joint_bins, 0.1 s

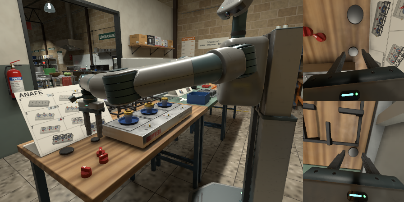R joints 91 46 -108 51 -79 77 -71, 728 -540 40, 0 0 -100, 96 -27 1, 67. L joints 79 41 -83 80 82 -89 -61, 697 314 39, 0 0 -100, 99 -16 0, 66. Torso joints 655. Base. Camera 166 920 375, 34 -91 -23, -94 -34 -3

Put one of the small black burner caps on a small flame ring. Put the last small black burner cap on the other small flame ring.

127 128 128 127 128 127 128 134 127 128 128 128 128 129 128 132 128 128 128 128
